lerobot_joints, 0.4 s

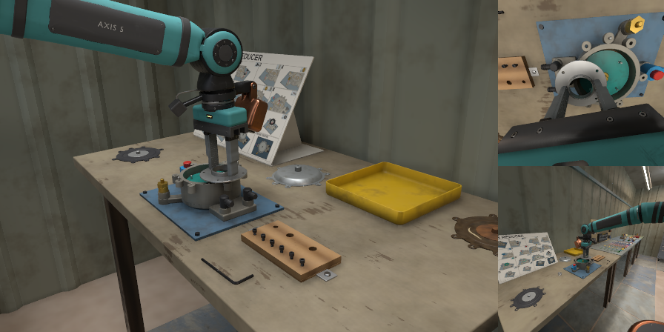R joints 13 8 99 0 74 -14, 697 -145 92, 0 0 -100, -3 100 0, 48. Base. Camera 194 -791 383, 62 70 -34, 74 -68 -5
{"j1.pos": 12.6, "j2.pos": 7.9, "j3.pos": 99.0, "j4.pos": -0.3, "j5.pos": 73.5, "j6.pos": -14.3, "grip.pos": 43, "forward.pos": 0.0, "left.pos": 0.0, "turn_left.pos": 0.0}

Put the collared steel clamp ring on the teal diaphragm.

{"j1.pos": 8.3, "j2.pos": 7.3, "j3.pos": 100.8, "j4.pos": -0.3, "j5.pos": 72.3, "j6.pos": -10.4, "grip.pos": 39, "forward.pos": 0.0, "left.pos": 0.2, "turn_left.pos": 0.0}
